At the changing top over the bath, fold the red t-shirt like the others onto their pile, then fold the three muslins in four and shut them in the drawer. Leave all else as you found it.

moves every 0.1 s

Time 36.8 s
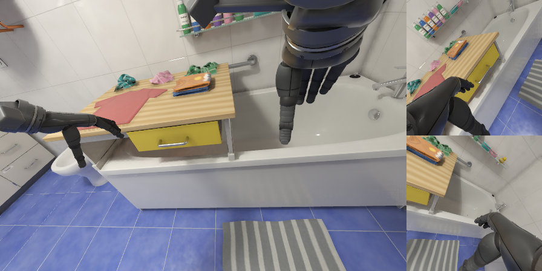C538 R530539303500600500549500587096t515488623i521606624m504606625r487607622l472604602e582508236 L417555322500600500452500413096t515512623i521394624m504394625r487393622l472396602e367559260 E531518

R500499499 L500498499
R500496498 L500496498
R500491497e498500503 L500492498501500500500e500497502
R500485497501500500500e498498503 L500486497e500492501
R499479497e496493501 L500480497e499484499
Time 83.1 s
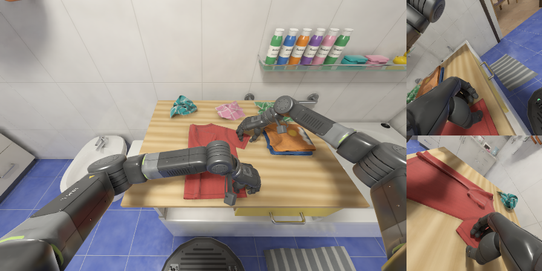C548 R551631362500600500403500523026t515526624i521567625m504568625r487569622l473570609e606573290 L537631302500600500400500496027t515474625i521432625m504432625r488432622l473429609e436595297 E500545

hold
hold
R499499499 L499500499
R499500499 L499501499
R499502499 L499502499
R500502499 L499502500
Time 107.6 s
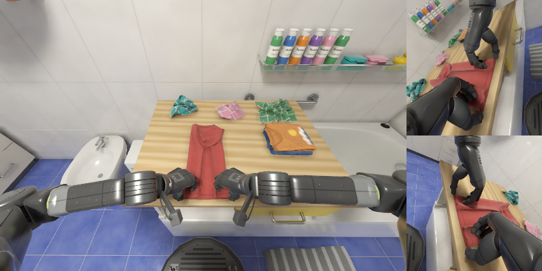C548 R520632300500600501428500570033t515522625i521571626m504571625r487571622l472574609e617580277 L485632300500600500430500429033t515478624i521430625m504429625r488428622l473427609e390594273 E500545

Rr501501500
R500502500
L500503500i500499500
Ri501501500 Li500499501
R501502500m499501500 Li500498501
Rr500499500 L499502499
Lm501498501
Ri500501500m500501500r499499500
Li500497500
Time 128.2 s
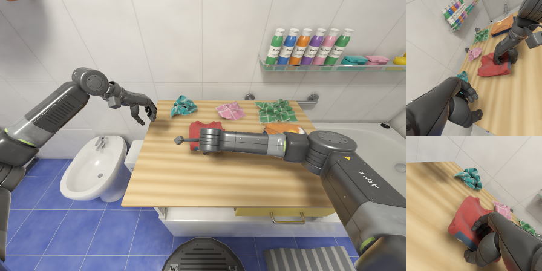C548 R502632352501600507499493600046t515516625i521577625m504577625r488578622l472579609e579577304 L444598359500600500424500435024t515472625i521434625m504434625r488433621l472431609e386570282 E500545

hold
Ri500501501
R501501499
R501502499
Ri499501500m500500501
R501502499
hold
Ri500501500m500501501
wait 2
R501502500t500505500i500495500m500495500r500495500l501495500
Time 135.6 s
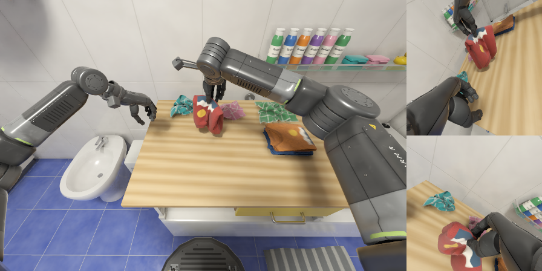C548 R507583373500600500516500599000t519540624i523556627m508552626r487547622l473548609e572550309 L444598359500600500424500435024t515472625i521434625m504434625r488433621l472431609e385569281 E500545

R517484496500512500500
R520485496500512500500
R521487495500512500500
R522489495500512500500
R522490495500512500500
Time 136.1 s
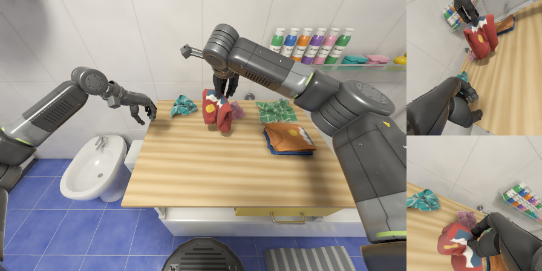C548 R517577371499600501537500593000t519540624i523556627m508552626r487547622l473548609e575546309 L444598359500600500424500435024t515472625i521434625m504434625r488433621l472431609e385569281 E500545

R522492495500512500500
R522493495500512500500
R520496496500512500500
R519497496499512500500
R519498496499511500500e504496499
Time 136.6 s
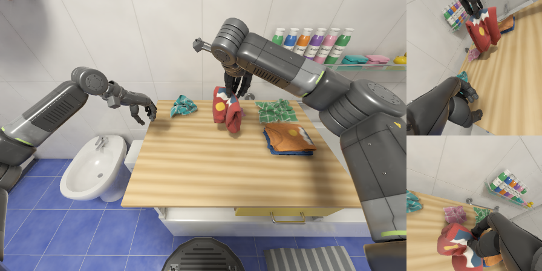C548 R526575370499600500554500584000t518540624i523556627m508552626r487547622l473548609e579546308 L444598359500600500424500435024t515472625i521434625m504434625r488433621l472431609e385569281 E500545

R519498496499511501500e506491498
R519498496499512501500e507489497
R519498497499512501500e507485496
R518498497499512501500e506485496
R518497497499512501500e507486495
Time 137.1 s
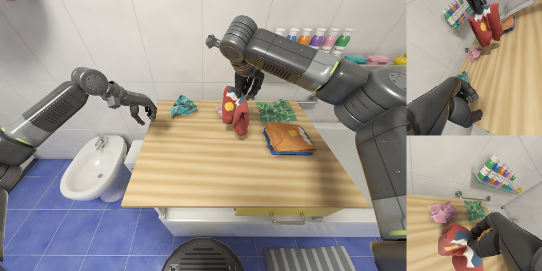C548 R536575368497600499571503570000t518540624i523555627m509552626r487547622l473548609e583540306 L444598359500600500424500435024t515472625i521434625m504434625r488433621l472431609e385569281 E500545

R519499496499512501500e506487496
R519498497499512501500e505487496
R518498497499512501500e506487496
R518498496499511501500e505488495
R519499496499511501500e505487495
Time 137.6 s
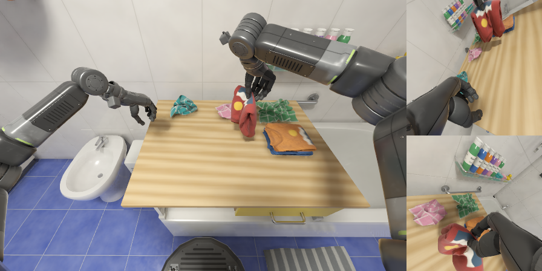C548 R545575367495600498584505554000t518540624i523555627m509553626r487547622l473548609e586534304 L444598359500600500424500435024t515472625i521434625m504434625r488433621l472431609e385569281 E500545

R520498497499512501500e505486494
R520498497499512501500e505488494
R520499497499512501500e504490495
R521498497499512501500e504490495
R521498497499512502500e505490494
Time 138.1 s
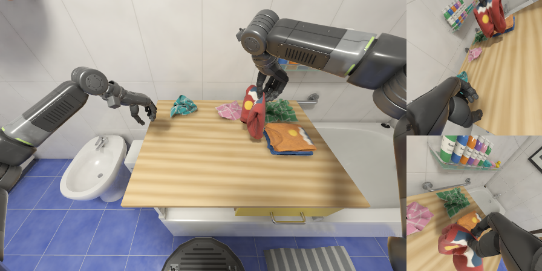C548 R555574366493600498593508535000t517540624i523555627m509553626r487547622l473548609e589527301 L444598359500600500424500435024t515472625i521434625m504434625r488433621l472431609e385569281 E500545

R521499496499511502500e506489493
R522499497499511503500
R522501497499511503500
R521503497499510503500
R519502497500509503500
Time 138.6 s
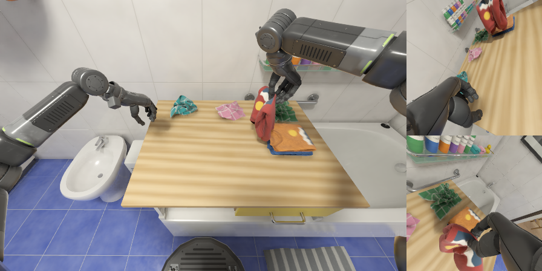C548 R565575365487599498598513517000t517540624i523555627m509553627r487547622l473548609e593526298 L444598359500600500424500435024t515472625i521434625m504434625r488433621l472431609e385569281 E500545

R517501497500508502500
R515501497500507502500
R513501498500506502500
R510500498500505501500
R508500499500503501500
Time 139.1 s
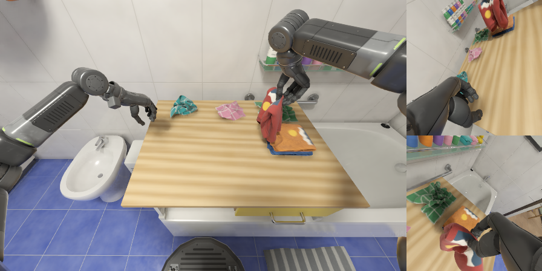C548 R572576364484599500599516506000t517540624i523555627m509553627r487547622l473548609e597527296 L444598359500600500424500435024t515472625i521434625m504434625r488433621l472431609e385569281 E500545

R506499499500502501500
R504499499
R501499498500501500500
hold
hold
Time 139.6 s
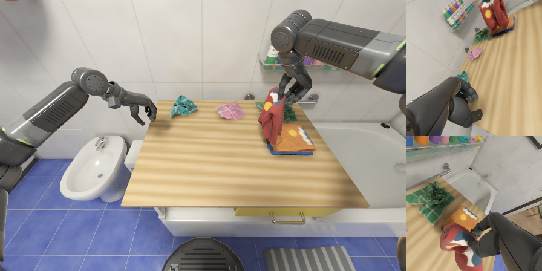C548 R573577364483599500598517504000t517540624i523555627m509553627r487547622l473548609e598528296 L444598359500600500424500435024t515472625i521434625m504434625r488433621l472431609e385569281 E500545

hold
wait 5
R501500499500500501500
R503502499
R505505499500501503500
R506508498500502504500
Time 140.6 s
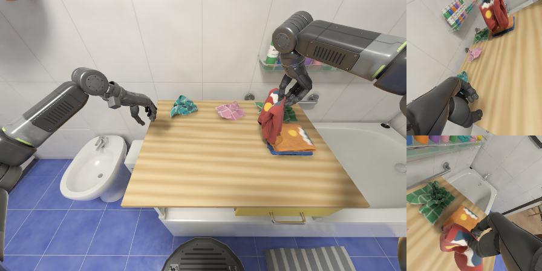C548 R573577364482598500598518504000t517540624i523555627m509553627r487547622l473548609e599529296 L444598359500600500424500435024t515472625i521434625m504434625r488433621l472431609e385569281 E500545

R508511498499502506500
R510512498499502506500e508505496
R511512499500501507500
R512511499500501507500
R513510498500501507500
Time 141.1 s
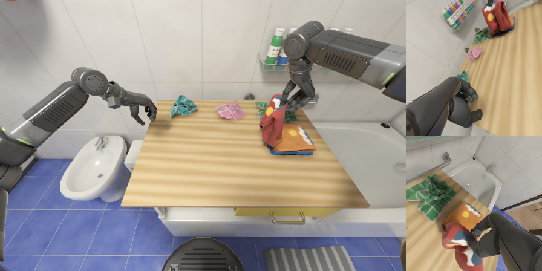C548 R578584364471596499596529501000t517540624i523555627m509553627r487547622l473548609e604532293 L444598359500600500424500435024t515472625i521434625m504434625r488433621l472431609e385569281 E500545

R514509499500501507500
R514508499500500508500
R515508499500500508500
R515509499500500508500
R516510499500500507500
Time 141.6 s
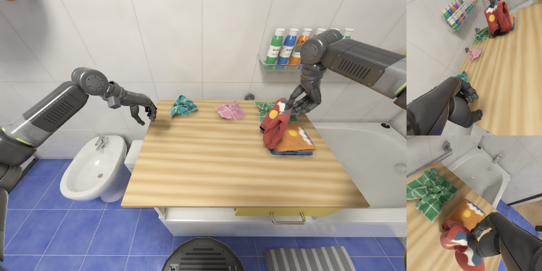C548 R585589364458591499591542501000t517540624i523555627m509553627r487547622l473548609e609537290 L444598359500600500424500435024t515472625i521434625m504434625r488433621l472431609e385569281 E500545

R515510499501500507500
R515511499501500507500
R515510499500500507500
R515511499500500507500
R515511499500500507500
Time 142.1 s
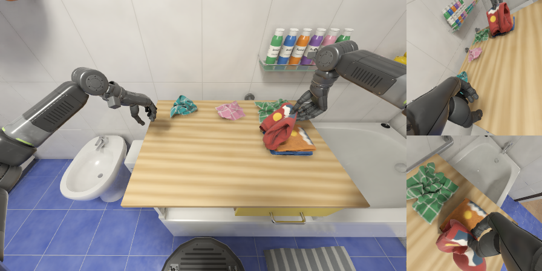C548 R592595364447585499585553501000t517540624i522555627m509553627r487547622l473548609e614541287 L444598359500600500424500435024t515472625i521434625m504434625r488433621l472431609e384569281 E500545

R514512498500500507500
R512510499500500506500
R510508499500501505500
R507505499500500504500
R505503499
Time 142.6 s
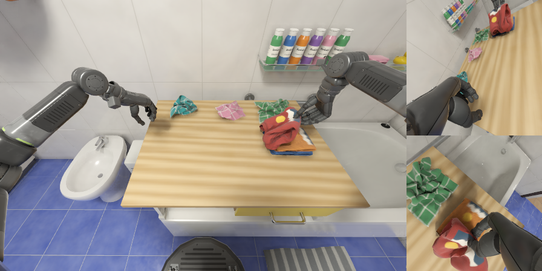C548 R598600364439579499579561501000t517540624i522555627m509553627r487547622l473548609e616545285 L444598359500600500424500435024t515472625i521434625m504434625r488433621l472431609e384569281 E500545

hold
hold
R499499499
hold
hold
hold
hold
R499498499
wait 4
R501500499500500501500
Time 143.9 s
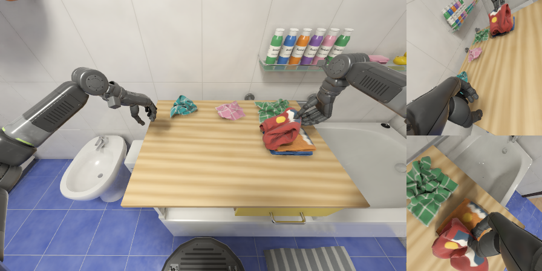C548 R598600364439579499579561501000t517540624i522555627m509553627r487547622l473548609e616545285 L444598359500600500424500435024t515472625i521434625m504434625r488433621l472431609e384569281 E500545

R504502499500500502500
R509506499500501504500
R513509499500501506500
R515511499501500507500
R515512499501500507500
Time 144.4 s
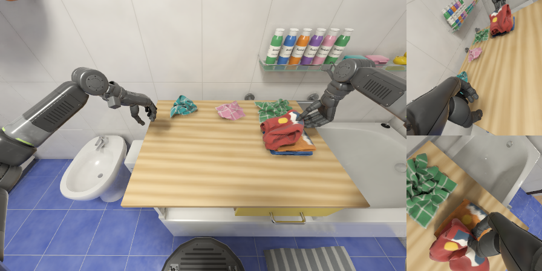C548 R602604364432574499574568501000t517540624i522555627m509553626r487547622l473548609e616548285 L444598359500600500424500435024t515472625i521434625m504434625r488433621l472431609e384569281 E500545

R515512499500500506500
R514512500500501506500
R513513500500501507500
R513514500500500507500
R512514499500500507500
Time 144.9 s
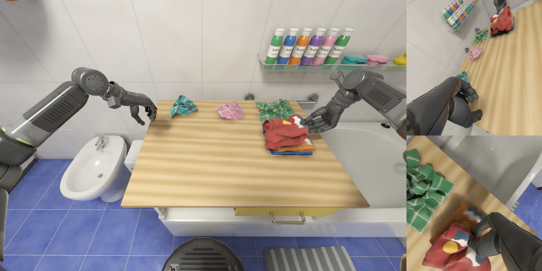C548 R609610365425566500566575500000t517540624i522555627m509553626r487547622l473548609e614554287 L444598359500600500424500435024t515472625i521434625m504434625r488433621l472431609e384569281 E500545

R511514499500500506500
R511513500501500506500
R510513500501500506500
R507510500500500504500
R503506499500500503500e467507524
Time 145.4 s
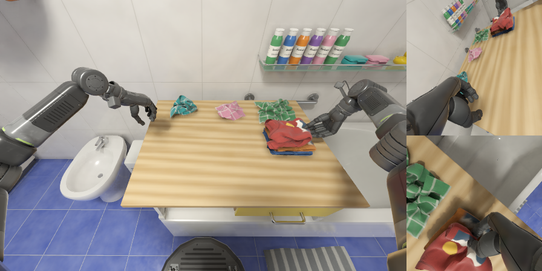C548 R615618365418557500557582501000t517540624i522555627m509553626r487547622l473548609e605559294 L444598359500600500424500435024t515472625i521434625m504434625r488433621l472431609e384569281 E500545

R500502498e477504516
Re490502506
hold
hold
hold
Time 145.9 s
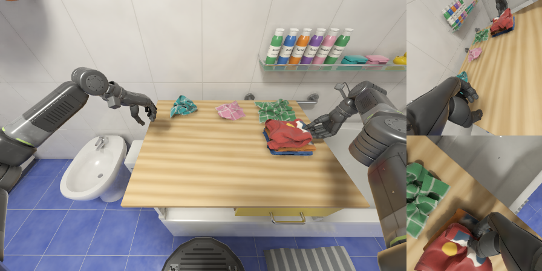C548 R615619365417556500556583501000t517540624i522555627m509553626r487547622l473548609e599560298 L444598359500600500424500435024t515472625i521434625m504434625r488433621l472431609e384569281 E500545

hold
Rt503535481i497477489m496488493r500501500l499502500
Rt500517492i498490495m496497497r500509501l497509501
Rt498496499i499507499m497509499r499515500l499516501
Rt499487501i500511499m500512500r500517500l500518500
